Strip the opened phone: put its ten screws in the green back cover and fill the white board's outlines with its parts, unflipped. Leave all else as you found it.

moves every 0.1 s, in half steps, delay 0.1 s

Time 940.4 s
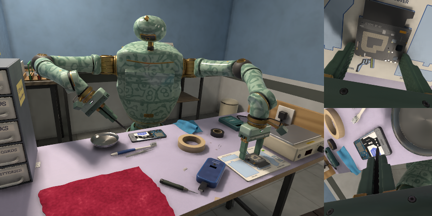C520 R455582434572570504430572496005e364536480 L588604409500600500411500455070e596530479

L500498500
hold
hold
hold
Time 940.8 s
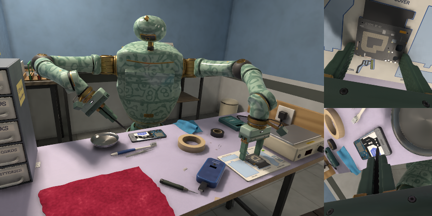C520 R455582434572570504430572496005e364536480 L588604409500600500411500455070e596530479

hold
hold
L500498503500500500508
hold
hold
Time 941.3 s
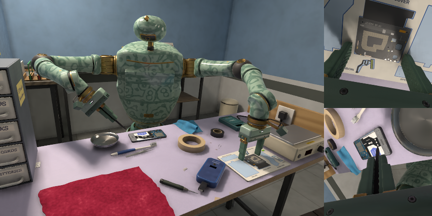C520 R455582434572570504430572496005e364536480 L588604409500600500411500455078e596530479

hold
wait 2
L497470506
L494444508
L495438510
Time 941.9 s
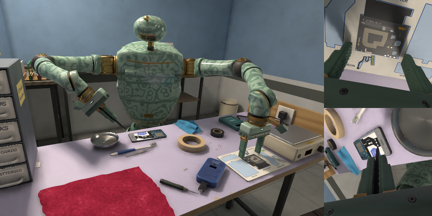C520 R455582434572570504430572496005e364536480 L587600409500600500411500455078e596529479

L497452508
L498472504
hold
hold
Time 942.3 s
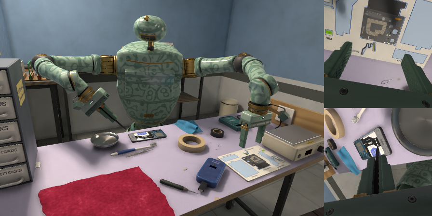C520 R455582434572570504430572496005e364536480 L587591410500600500411500455078e597524481

hold
R498498504 L470500511499514501512
R497498508501500501500 L438500521499528501500
R495496510501502501500 L415498526500538500500
R494496511501502501500 L402498529500544500500
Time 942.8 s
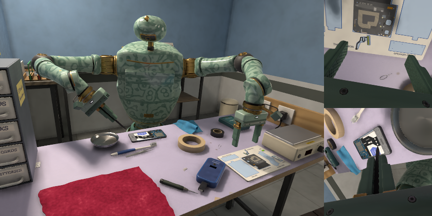C520 R455582435571570504430571496005e363536481 L580592413500600500407500464090e598523482

R495498513 L398500531500548500500
R495496515501502501500 L395500531500550500500
R494496514503502503500 L394500532500548500500
R494496517 L395500533500548500500
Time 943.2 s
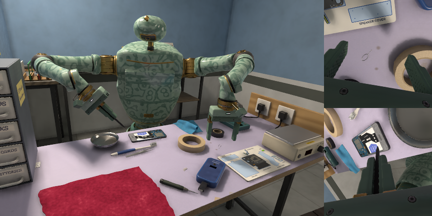C520 R454582437571571504429571498005e362536483 L559592419500600500400500499090e595520481

R494496517503502503500 L397500532500548500500
R494494517 L397500532500548500500e457486474
R494496517503502500500 L397498532500548500500
R494496514504502502500 L397498532501546501500
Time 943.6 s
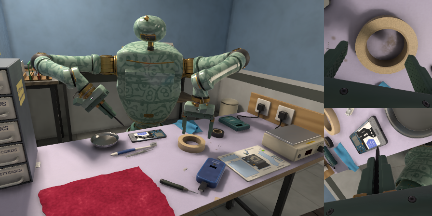C520 R453581440569572504428569500005e360535485 L536592427501600499406501535090e587518475

R494496514 L397500532501546501500
R495496513501500501500 L397502532499548501500
R495496513501502501500 L397500532499548501500
R497498511 L397500532500548500500
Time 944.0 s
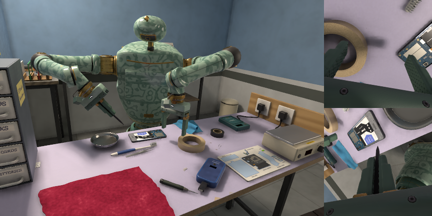C520 R451580443569573505427569502005e359535487 L513592434500600500425501566090e574517469

R497498508 L398500531500546500500
R497498506501500501500 L404500528500544500500
R498498507 L424500523500536500500
R500498506 L448500517500524503500
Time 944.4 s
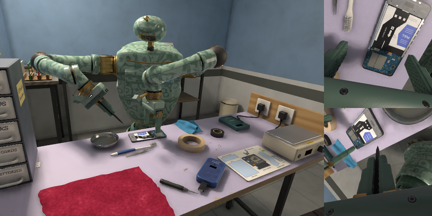C520 R451580445568573505427568504005e358535488 L491593441501600500453501588090e557517464

L474498510500512503500
L493498504
hold
hold
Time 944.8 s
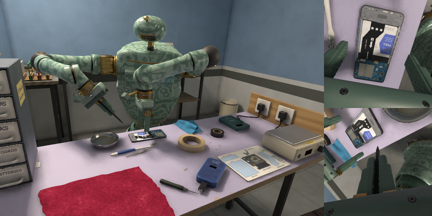C520 R451580445568573505426568504005e358535488 L484593443500600500464500593090e551517463

L501526499500498500496
L501552499
L501554499500498500500
L503542500
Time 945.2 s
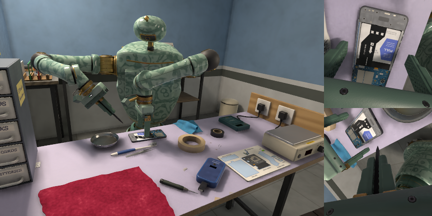C520 R451580445568573505426568504005e358535489 L484600443500600500463500593090e551520462

R500498503 L501524501
hold
hold
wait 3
L500500500
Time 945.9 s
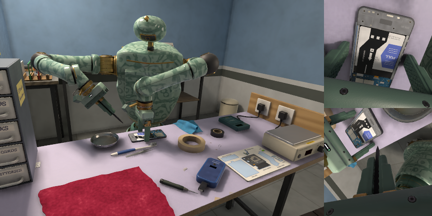C520 R451580446568573505426568504005e358535489 L484604443500600500463500593086e551524461

L500502500
L501506501
L501506501
L500506500
L500498500
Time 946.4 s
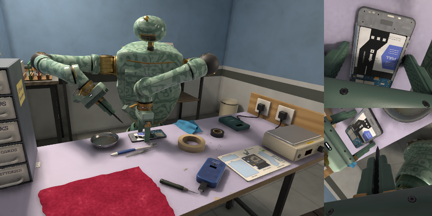C520 R451580446568573505426568504005e358535489 L485605443499600500463500593086e551525461

hold
hold
hold
hold
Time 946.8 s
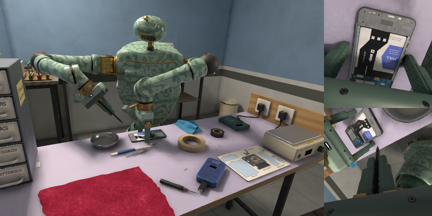C520 R451580446568573505426568504005e358535489 L485605443500600500463500593086e551525461

hold
hold
L500498503
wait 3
L500498500500500500497
hold
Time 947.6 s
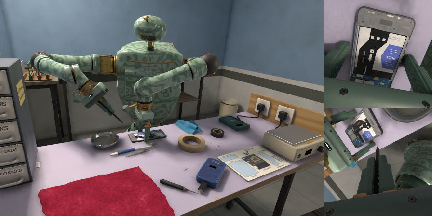C520 R451580446568573505426568504005e358535489 L484605443500600500463500593086e551524461

L501498501500500500497
L501500501500500500497
L501500501500500500497
L499500501500500500497
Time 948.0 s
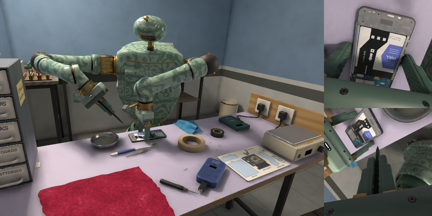C520 R451580446568573505426568504005e358535489 L485605443500600500463500593080e551524461

L499498501500500500497
L501498501500500500497
L501498501500500500497
L500498500500500500497
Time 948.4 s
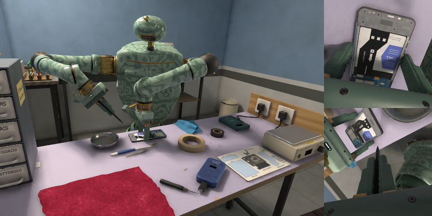C520 R451580446568573505426568504005e358535489 L485605443500600500463500593074e551525461

hold
L500498503500500500497
hold
L500498500
hold
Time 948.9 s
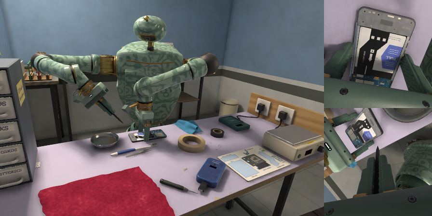C520 R451580446568573505426568504005e358535489 L485605443500600500463500593074e551524461

hold
hold
L501482499500484500500
L503464497500464500500
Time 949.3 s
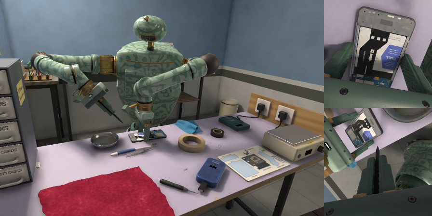C520 R451580446568573505426568504005e358535489 L485605443500600500461500592074e551525461

L506464495500448500500
L507472493500440500500
L510484493500436500500
L512490495500436500500
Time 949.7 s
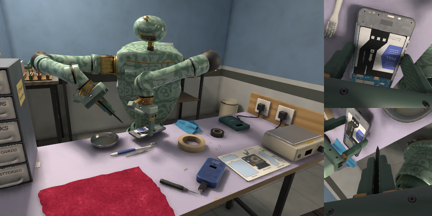C520 R451580446568573505426568504005e358535489 L486598441500600500428500569074e552522462

L512494495500434500500
L510496496500434500500
L511498498500436500500
L511498501501436501500
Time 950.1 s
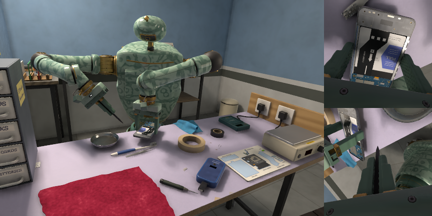C520 R451580446568573505426568504005e358535489 L488597440500600500403500526074e554522462

L513498502501434501500
L513498502500434500500
L511498503500436500500
L511498506500436500500
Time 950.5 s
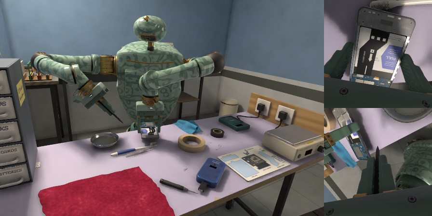C520 R451580446568573505426568504005e358535489 L491597440500600500403500476074e557523462

L511498506500434500500
L511498506500434500500
L511498509500434500500
L509498510501434501500
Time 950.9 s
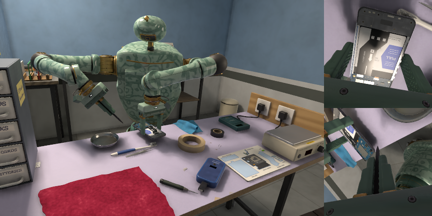C520 R451580446568573505426568504005e358535489 L493597441501600500426500433074e560524463

L507498510501434501500
L505500512500436500500
L505502512500436500500
L505504512501434501500
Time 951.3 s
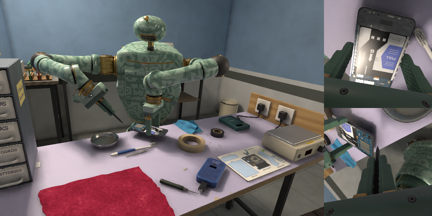C520 R451580446568573505427568504005e358535489 L495598443501600500467500405074e562526463

L504512513501436501500
L501518513500440500500e501514499
L500522508500452500500e501512499
L500524506500468500500
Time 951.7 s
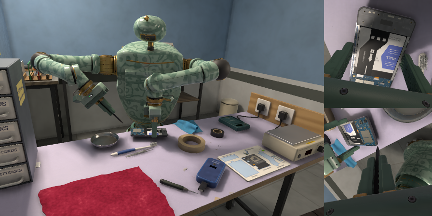C520 R451580445568573505426568504005e358535489 L495601445501600500514500401074e564529463

L501516504500484500500
L500504503
hold
L499498501500500500500
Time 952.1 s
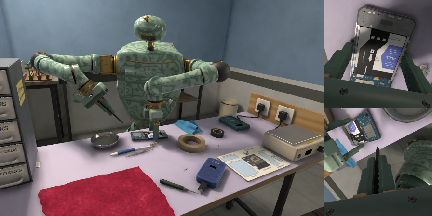C520 R451580446568573505426568504005e358535489 L495604446501600500524500403074e564532462

hold
L500500500
L501504501
L501506501
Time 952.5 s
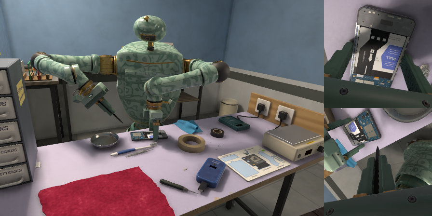C520 R451580446568573505426568504005e358535489 L495605446501600500525500403074e564532462

L500496500
L500496500
hold
hold
hold
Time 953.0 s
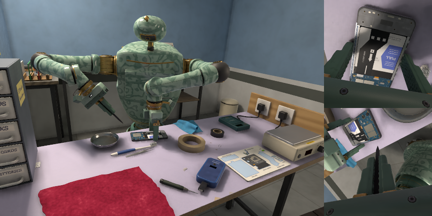C520 R451580446568573505426568504005e358535489 L495605446501600500525500403074e564532462

hold
L500500503500500500512
hold
L501498501
hold
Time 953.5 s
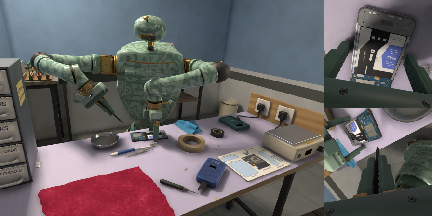C520 R451580446568573505426568504005e358535489 L495605446501600500524500403086e564532462

hold
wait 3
R526504498499498499500 L501486501499498501504
R553508495497494497500 L501470501
R574512492496490498500 L506458503498500504500
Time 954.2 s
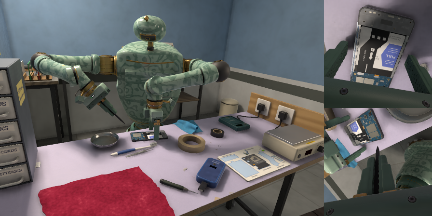C520 R454581445568573506427568502005e359535487 L496603446500600500525500403090e564531462

R585516490494490497500 L510452505498500510500
R593518489496490496500e560502435 L518456505495500521500
R593518489496490496500e567504437 L524466508492500529500
R590516489496490496500e568508444 L527480508491500532500
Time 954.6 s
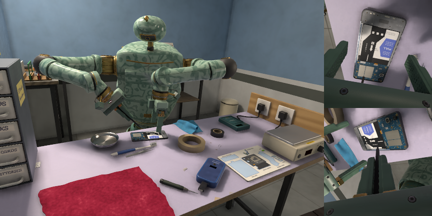C520 R473585442569572510428570495005e371535473 L498593446489599497525500403090e572528465

R584514488495490494500 L522492507491500532500
R566510492496492496500 L515496505493500525500
R547508495497496497500 L511498506495500515500
R523502498 L504498504498500507500
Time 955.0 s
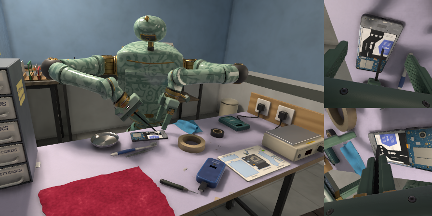C520 R489588440570570513431571488005e385538462 L503592448469595492526500403090e589534473

R506500500 L501498501500500503500
hold
hold
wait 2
L499528501500502500496
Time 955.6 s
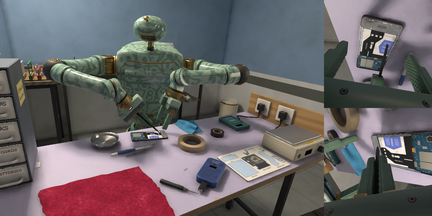C520 R491588440571570513431572488005e387538461 L503591448466594491526500403090e591536474

L499556501
L500560500
L500546500
L499524501
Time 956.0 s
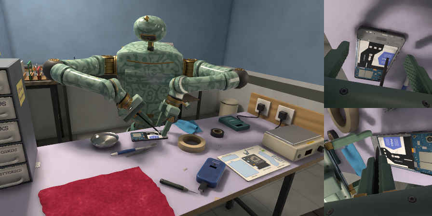C520 R491588439571570513431572488005e387538461 L503601448466594492525500403086e591541474

hold
L501500501
hold
hold
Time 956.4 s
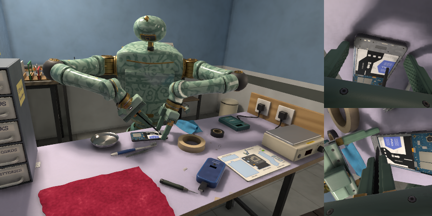C520 R491588440571570513431572488005e387538461 L503604448466594491525500403086e590543474

hold
L500500500
L500502500
L500498500
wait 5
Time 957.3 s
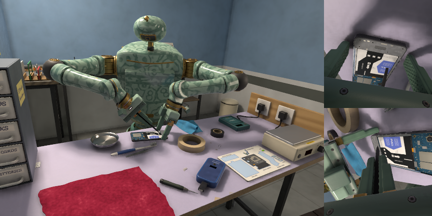C520 R491588440571570513431572488005e387538461 L503604448466594491525500403086e591543474

hold
L499498501
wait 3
L501498501500500500497
hold
L500500500500500500497
L499500501
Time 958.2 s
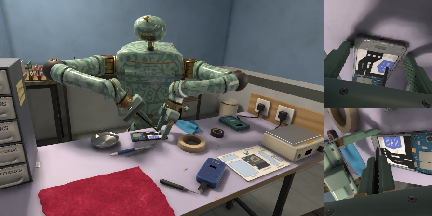C520 R491588440571570513431572488005e387538461 L503604448466594491525500403083e591543474

L499498501500500500497
hold
L501498501500500500497
hold
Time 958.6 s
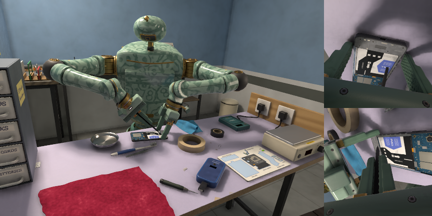C520 R491588440571570513431572488005e387538461 L503604448466594492525500403077e590543474

L499500501500500500497
L499500501
L500500500500500500497
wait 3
R507510505500502500500
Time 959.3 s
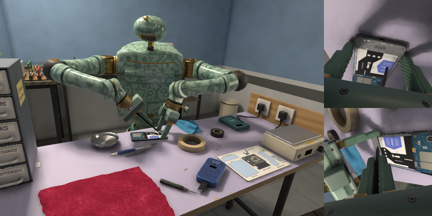C520 R491588440571570513431572488005e387538461 L503604448466594492525500403074e590543474

R512520508500504500500
R508516506
hold
hold
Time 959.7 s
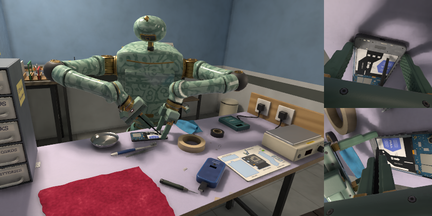C520 R493591440571570511431572489005e388540460 L503604448466594492525500403074e590543474

hold
R500500500
R500504500
R501506501
R501506501
R500506500
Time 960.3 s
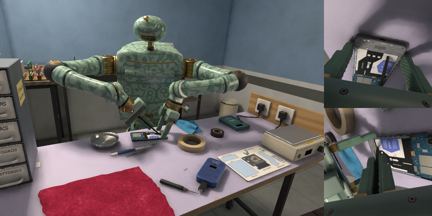C520 R493592440571570511431572489005e388540460 L503604448466594492525500403074e590543474

R500498500
hold
hold
hold
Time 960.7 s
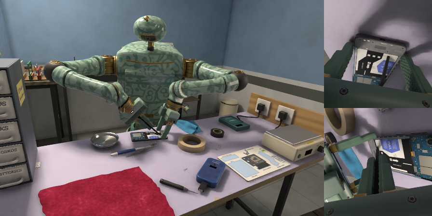C520 R493592440571570511431572489005e388540460 L503604448466594492525500403074e590543474

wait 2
R501500501500502500500
R504500502
R507500502
R507500502
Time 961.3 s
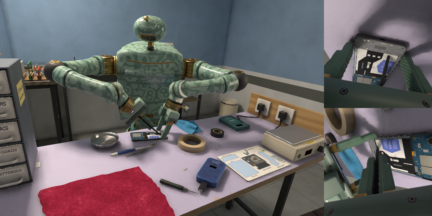C520 R493592440571570511431572490005e388540460 L503604448466594492525500403074e590543474

R506500503
R506500503
R504498502
R504496502
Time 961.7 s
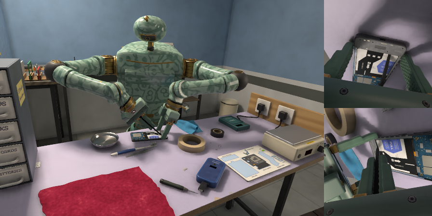C520 R494592441571570511431571490005e389540459 L503604448466594492525500403074e590543474

hold
R504494502
hold
R503496503
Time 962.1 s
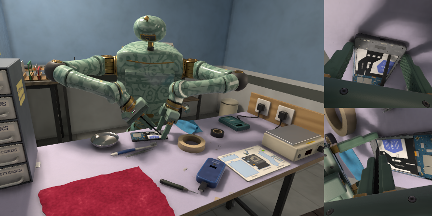C520 R495592440570570511430571490005e390539459 L503604448467594492525500403074e590543474

R499498501
hold
hold
R500498500
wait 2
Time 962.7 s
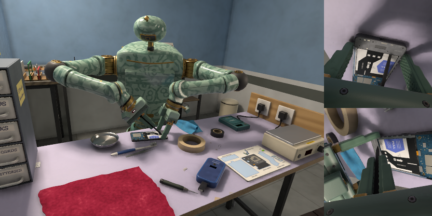C520 R495591440571570511431572490005e389540459 L503604448466594492525500403074e590543474

R501498501
R501496501
R501494501
hold
hold
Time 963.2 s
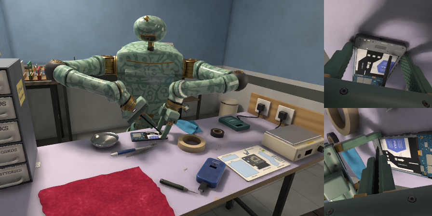C520 R495591441571570511431572490005e390539459 L503604448466594492525500403074e590543474

R499498501
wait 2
R492502500
R487506498
R490504498
hold
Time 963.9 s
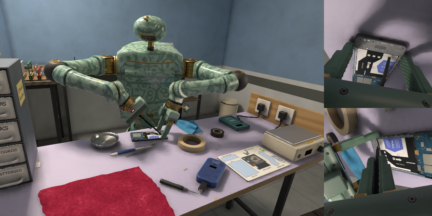C520 R493591440571570511431572490005e388540460 L503604448466594492525500403074e590543474

R499500501
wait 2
R501500501
R500502500
R500504500
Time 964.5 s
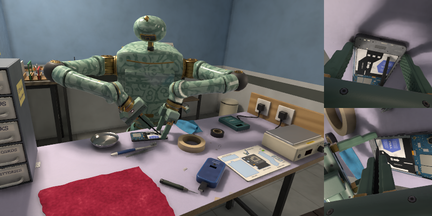C520 R493592440571570511431572490005e388540460 L503604448466594492525500403074e590543474

R500504500
R501504501
R501498501
hold
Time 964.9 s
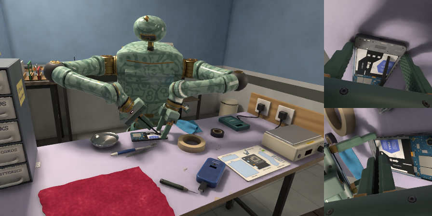C520 R493592440571569511431572490005e388541460 L503604448466594492525500403074e590543474

hold
R499500501
hold
hold
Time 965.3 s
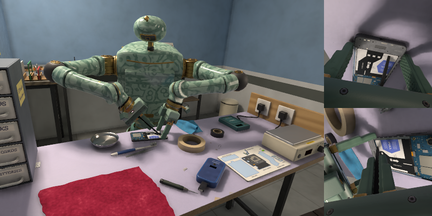C520 R493592440571570511431572490005e388540460 L503604448466594492525500403074e590543474

R501500501
R501500501499500501500
hold
R504500502
hold
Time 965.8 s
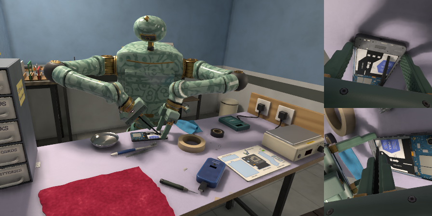C520 R493592440571570510431572489005e388540460 L503604448466594492525500403074e590543474

R504502502
hold
R504502502
hold
hold
